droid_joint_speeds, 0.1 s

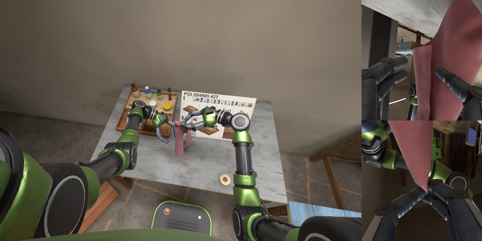R joints -7 2 104 70 -65 -166, 471 55 354, -29 92 -24, -95 -30 0, 0, tips 0 -1 144, 12 5 147, -12 4 147. L joints 11 24 47 68 -97 141, 480 126 163, -65 -63 -42, 70 -72 0, 42, tips 0 30 145, 12 -29 146, -12 -29 146. Torso joints 786. Base. Camera 102 12 977, 52 8 -85, 16 -99 0

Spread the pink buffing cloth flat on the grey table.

[0.00, 0.00, -0.01, 0.00, 0.00, 0.00, 1.00, 0.000, 0.000, 0.000, 0.000, 0.000, 0.000, 0.000, 0.000, 0.000, -0.11, -0.21, 0.20, 0.04, 0.10, 0.03, 0.66, 0.000, 0.000, 0.000, 0.000, 0.000, 0.000, 0.000, 0.000, 0.000, 0.000, 0.000, 0.000, 0.00]
